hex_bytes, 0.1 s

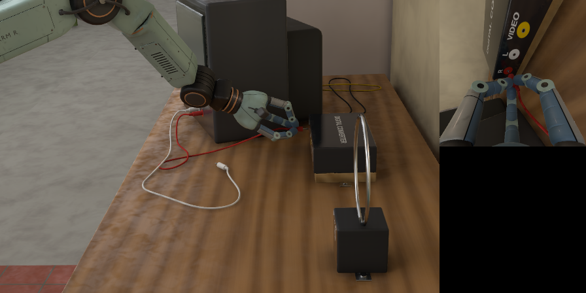R 143 510 1458, 86 49 16, -51 83 23, 5, tips 0 -8 144, 12 3 145, -11 3 145. Base. Camera 569, -2 35 94, 100 6 0

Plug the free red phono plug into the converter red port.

8077F680A80D7A888FFFF800800800800800800800800800800800800
